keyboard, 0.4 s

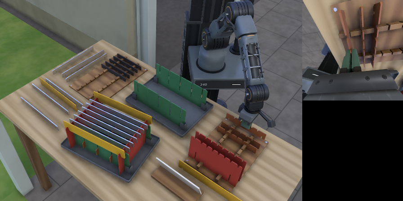R 415 1081 925, -1 100 0, -65 0 -76, 3. Base. Camera 1952, 0 71 70, 100 0 0

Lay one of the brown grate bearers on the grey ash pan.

> a31 r39 w14 e10 x3
